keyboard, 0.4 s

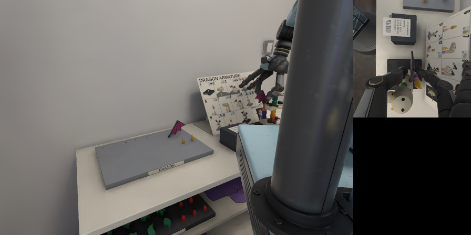R 391 215 865, -30 95 -6, -43 -8 90, 20, tips 0 -23 176, 30 121 160, 0 20 178, -30 123 159. Camera 409, -1 34 94, 100 4 0

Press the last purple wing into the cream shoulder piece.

> a16 r38 s12 z2 index 0 1 -1 ring 0 1 -1
